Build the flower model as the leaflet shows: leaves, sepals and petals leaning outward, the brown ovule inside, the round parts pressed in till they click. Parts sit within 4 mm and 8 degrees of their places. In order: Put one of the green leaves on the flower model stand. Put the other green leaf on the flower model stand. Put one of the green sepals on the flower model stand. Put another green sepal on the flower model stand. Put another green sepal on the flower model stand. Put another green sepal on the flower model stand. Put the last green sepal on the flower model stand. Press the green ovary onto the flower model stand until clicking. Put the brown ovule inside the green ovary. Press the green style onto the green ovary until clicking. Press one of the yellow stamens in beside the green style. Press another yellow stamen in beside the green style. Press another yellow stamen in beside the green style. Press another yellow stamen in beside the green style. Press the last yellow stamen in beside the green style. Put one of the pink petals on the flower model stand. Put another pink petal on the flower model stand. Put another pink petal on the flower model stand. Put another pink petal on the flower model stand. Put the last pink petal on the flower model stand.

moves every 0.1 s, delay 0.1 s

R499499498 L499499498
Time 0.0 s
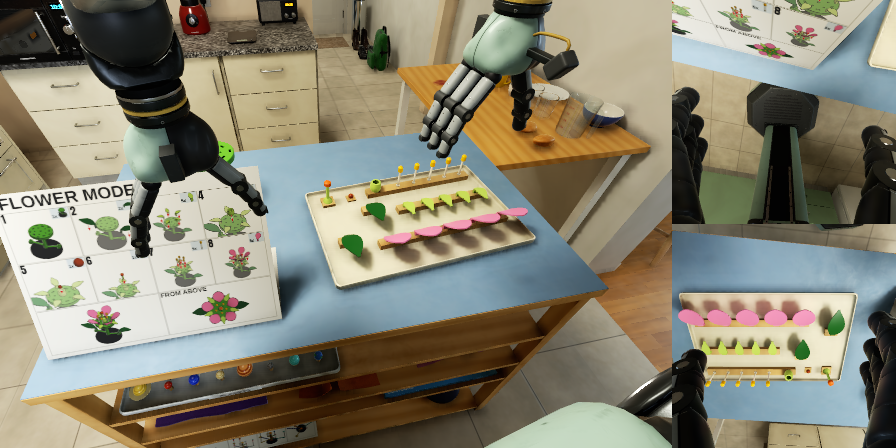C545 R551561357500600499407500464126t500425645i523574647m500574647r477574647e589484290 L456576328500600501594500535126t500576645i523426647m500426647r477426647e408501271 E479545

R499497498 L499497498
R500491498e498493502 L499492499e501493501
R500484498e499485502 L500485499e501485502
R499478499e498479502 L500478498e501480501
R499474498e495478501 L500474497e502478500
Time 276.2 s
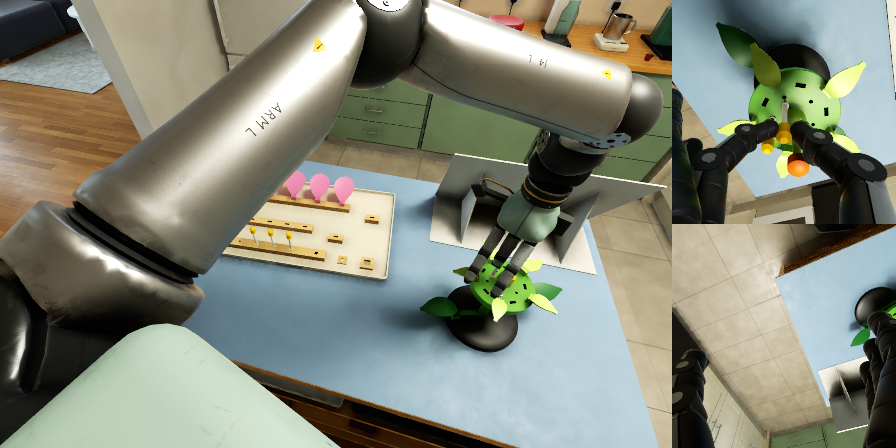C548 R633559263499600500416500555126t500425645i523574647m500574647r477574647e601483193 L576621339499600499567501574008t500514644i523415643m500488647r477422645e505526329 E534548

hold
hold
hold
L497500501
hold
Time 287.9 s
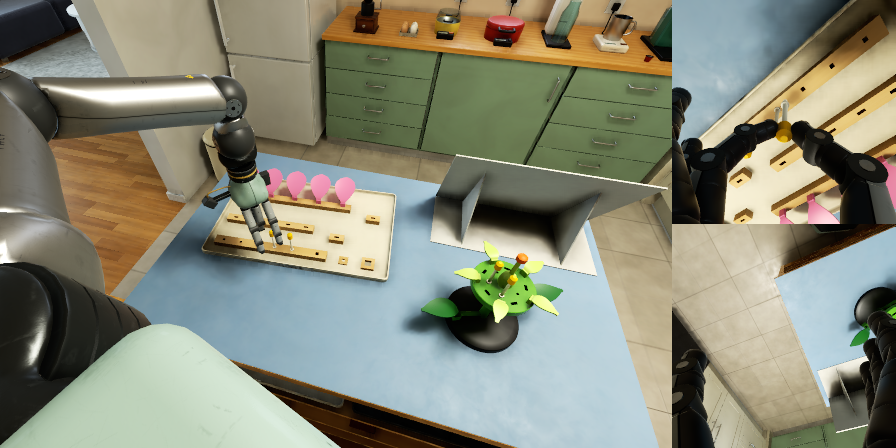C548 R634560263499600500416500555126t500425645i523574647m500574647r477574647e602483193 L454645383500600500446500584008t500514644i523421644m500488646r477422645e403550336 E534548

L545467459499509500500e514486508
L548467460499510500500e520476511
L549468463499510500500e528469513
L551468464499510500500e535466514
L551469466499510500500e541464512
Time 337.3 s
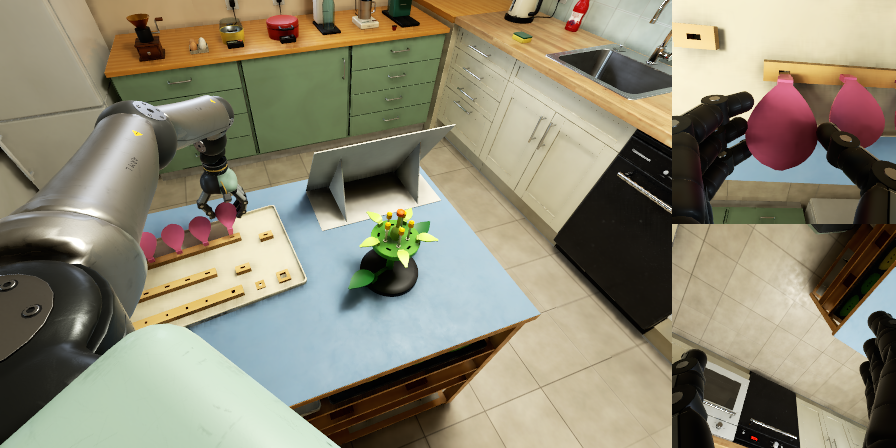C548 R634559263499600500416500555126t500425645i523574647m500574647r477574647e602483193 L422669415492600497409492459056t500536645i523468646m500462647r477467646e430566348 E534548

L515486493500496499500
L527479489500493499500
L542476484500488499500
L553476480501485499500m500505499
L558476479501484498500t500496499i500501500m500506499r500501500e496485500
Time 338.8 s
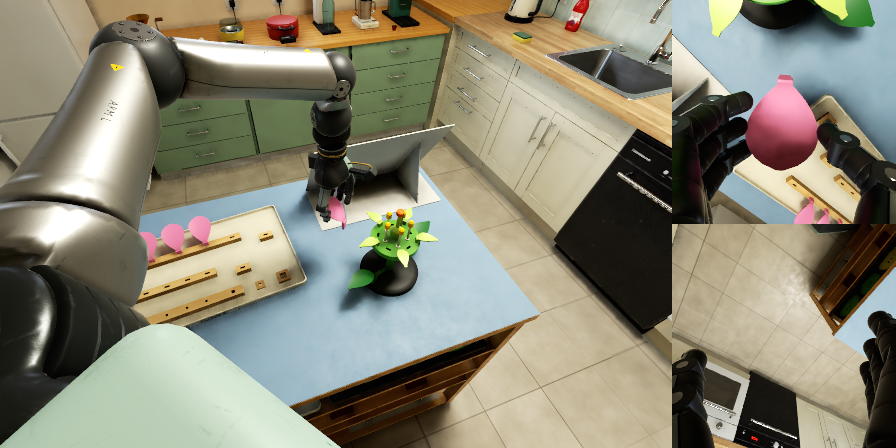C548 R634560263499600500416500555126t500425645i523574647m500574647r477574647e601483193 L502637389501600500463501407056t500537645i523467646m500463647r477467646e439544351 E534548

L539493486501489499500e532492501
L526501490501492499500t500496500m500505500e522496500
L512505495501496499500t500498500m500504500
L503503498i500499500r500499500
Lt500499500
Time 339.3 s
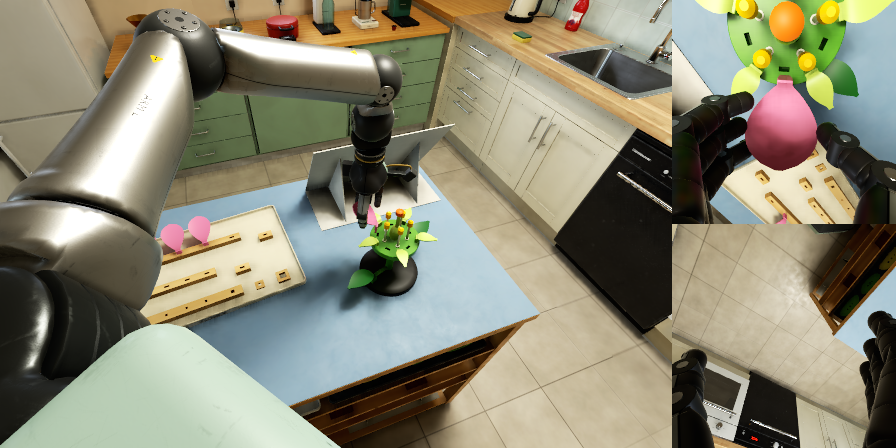C548 R633560263499600500416499555126t500425645i523574647m500574647r477574647e601483193 L518636384502600502477502403056t500536645i523468646m500462647r477468646e452541352 E534548

Lm500504500
hold
Lt500497499m500505499
L499499499t500496499i500501500m500506499r500501500
L498500500t500495499
hold
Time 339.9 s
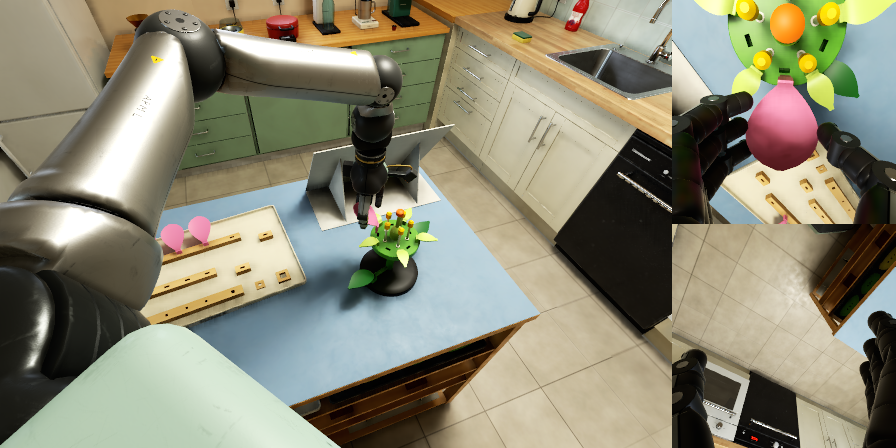C548 R633560263499600500416500555126t500425645i523574647m500574647r477574647e601483193 L518636384503600502477503403056t500537645i523467646m500463647r477467646e453541352 E534548

Lm500505500
Lt500497500
Lm500504499
L500499499t500498500i500499500m500504499r500499500
L502502499500499500500t500498500
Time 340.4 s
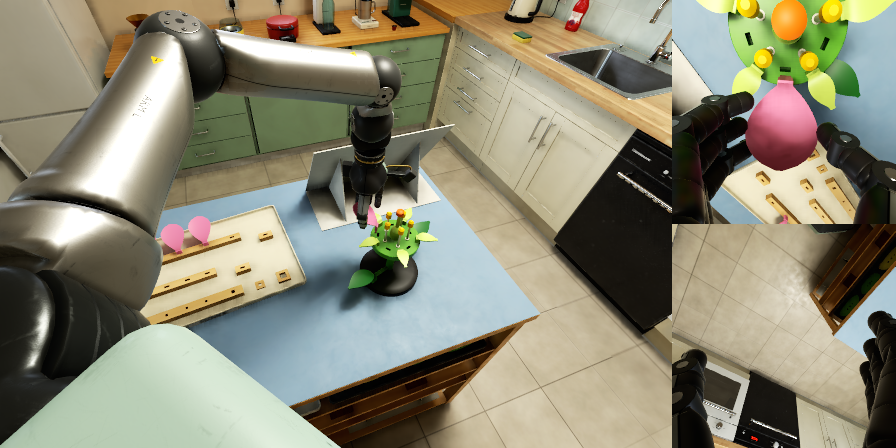C548 R633560263499600500416500555126t500425645i523574647m500574647r477574647e601483193 L518636384503600502477503403056t500536645i523468646m500463647r477468646e453541352 E534548

L503505498499499500500m500504500
L502505498t500497500m500505500
L501503499t500496499i500501500m500506499r500501500
Lt500495499
L498501499
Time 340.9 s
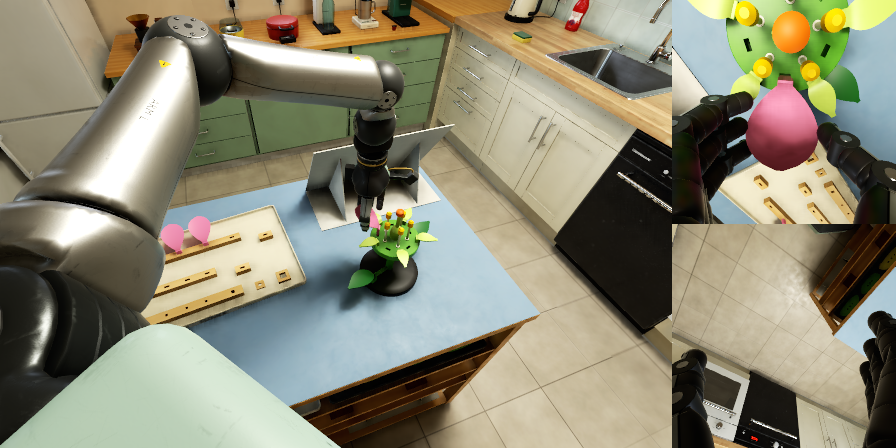C548 R633560263499600500416500555126t500425645i523574647m500574647r477574647e601483193 L519639384503600501478502402056t500537645i523467646m500463647r477467646e454542352 E534548

L498504499t500496500m500505500
L499505499t500497500m500504500
L500503499t500498500i500499500r500499500
hold
Lt500499500m500504500
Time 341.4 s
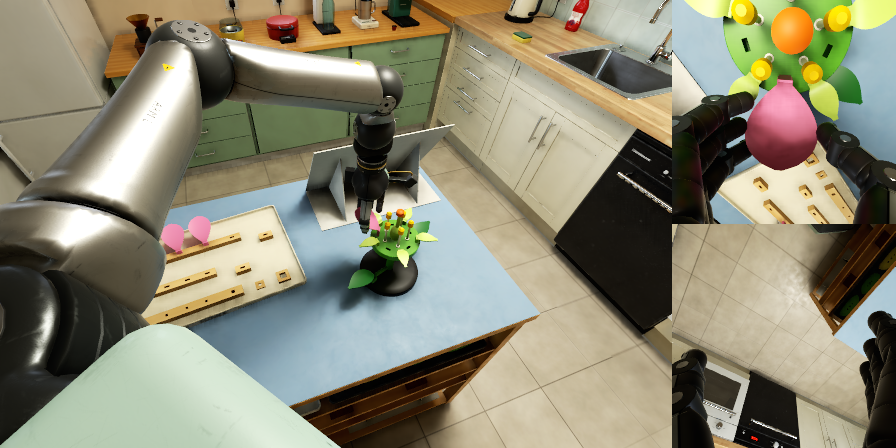C548 R633560263499600500416500555126t500425645i523574647m500574647r477574647e601483193 L519641384503600501478502402056t500536645i523468646m500462647r477468646e455544352 E534548

hold
Lt500498500m500505500
L499501499t500497499m500506499
L500504499t500496499i500501500r500501500
L500505499
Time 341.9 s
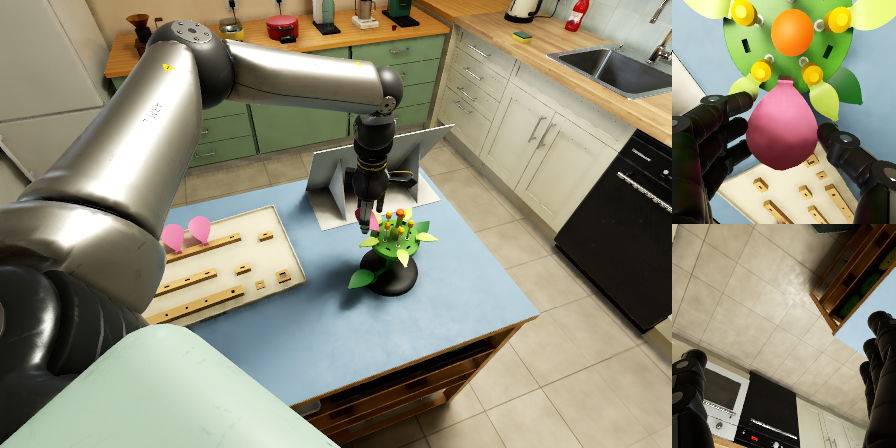C548 R633560263499600500416500555126t500425645i523574647m500574647r477574647e601483193 L519641384503600501478502402056t500537645i523467646m500463647r477467646e455544352 E534548

L499503499t500497500m500504500
L499501498t500499500i500499500m500501500r500499500
Lt500501500m500499500
hold
Lt500502500i500498500r500498500
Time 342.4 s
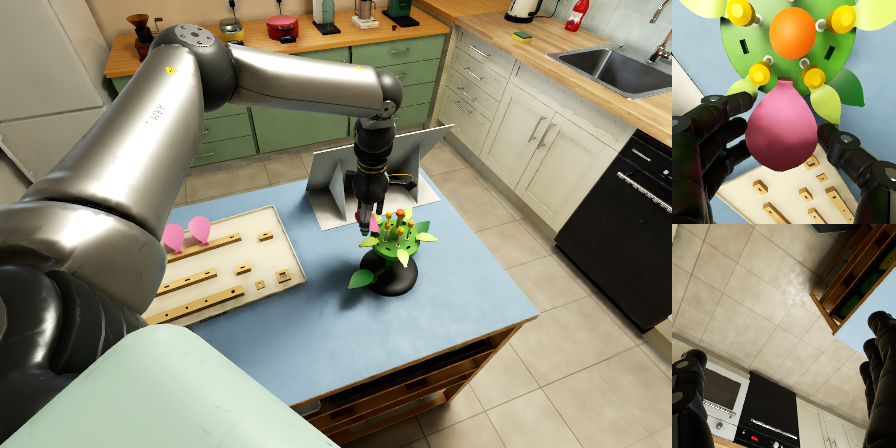C548 R633560263499600500416500555126t500425645i523574647m500574647r477574647e601483193 L519643384503600501478502402058t500537645i523467646m500462647r477467646e455545352 E534548

Lt500502500i500498500m500499500r500498500
Lt500504500i500496500m500497500r500496500
Lt500505500i500493500m500495500r500493500
Lm500496500r500493500
Lt500503500i500495500m500499500
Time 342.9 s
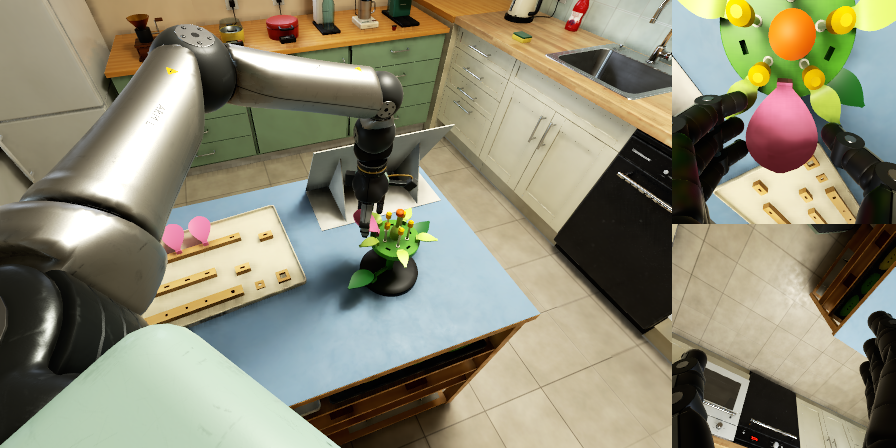C548 R633560263499600500416500555126t500425645i523574647m500574647r477574647e601483193 L519643384503600501478502402065t500541645i523462646m500458647r477461646e455545352 E534548

hold
hold
L499497499
L498485500
L493473501500501500500t500498500i500502500m500502500r500502500
L473474503500506501500i500501500m500501500r500501500
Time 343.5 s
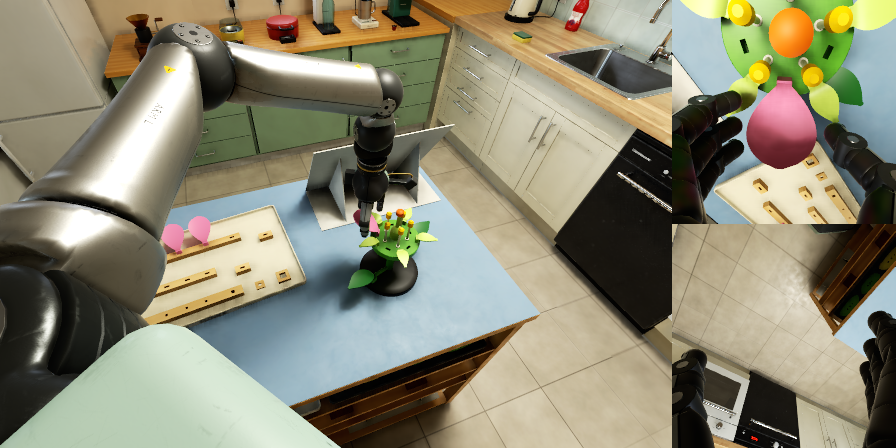C548 R633560263499600500416500555126t500425645i523574647m500574647r477574647e601483192 L519640384503600501478502402067t500543645i523458646m500458647r477458646e454544352 E534548

L450482507500511501500t500495500i500503501m500502500r500503501e462487496
L437496509499514500500t500499500m500502500r500502500e453494494
L432507510499516500500t500497500i500502500m500502500r500502500e454502493
L433515510499516500500t500501500e459507492
L435518511500515500500e462507490
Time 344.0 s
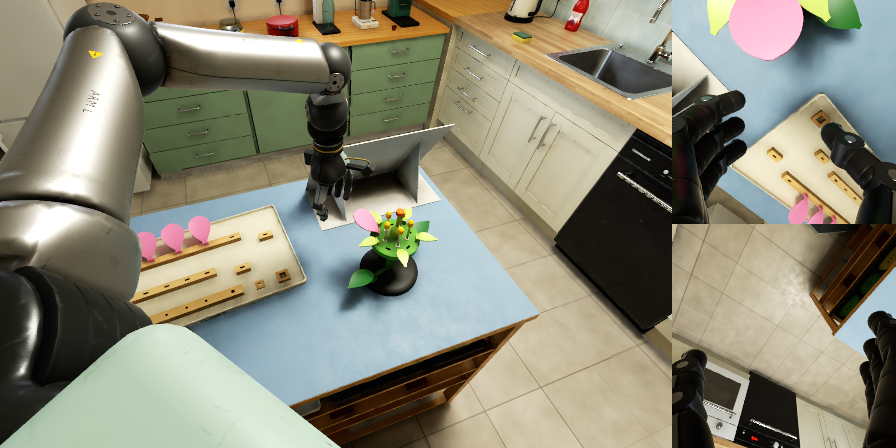C548 R633559263499600500416500555126t500425645i523574647m500574647r477574647e601483193 L494634388502600500458501409062t500540645i523461647m500460647r477461646e433539350 E534548

L436519510500515501500t500501500i500499500e465510489
L435519509500515501500e467511488
L435521509500516501500e470514488
L436522509501516500500e472516487
L436523509501515500500e477518488
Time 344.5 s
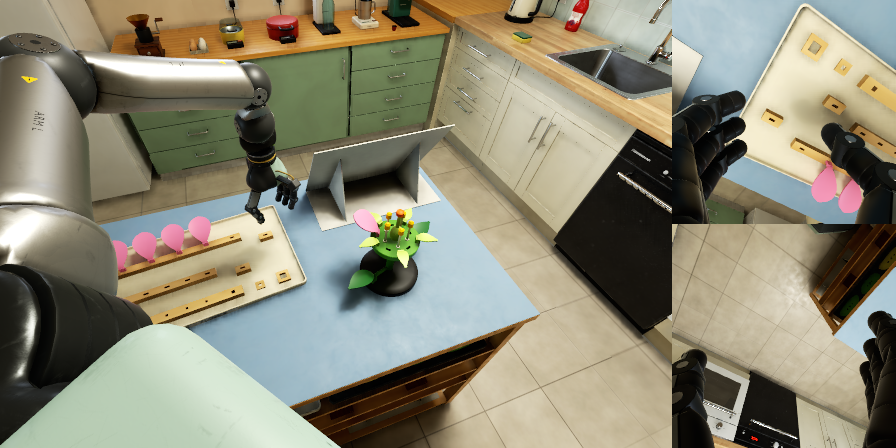C548 R634560263499600500417500555126t500425645i523574647m500574647r477574647e601483193 L458646394501600499434500425062t500540645i523461646m500460647r477461646e413545343 E534548

L436524509500515501500e482517491
L438524509500515501500e488517494
L440524509501515501500e492515494
L445522508501513500500e496514498
L452520506501512500500e500513500
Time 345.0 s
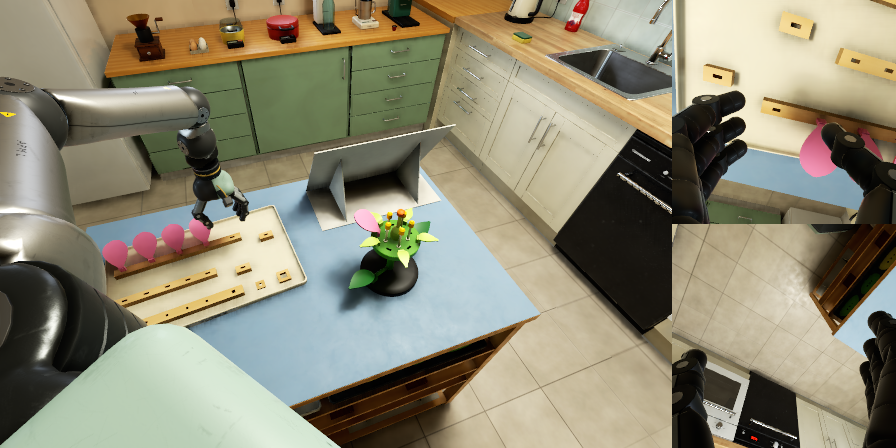C548 R634560263499600500416500555126t500425645i523574647m500574647r477574647e602483193 L424660400500600499416500446062t500540645i523461646m500460647r477461646e403554337 E534548

L463518504501509501500
L475514503501506501500
L488507501
L497501499500501500500
hold
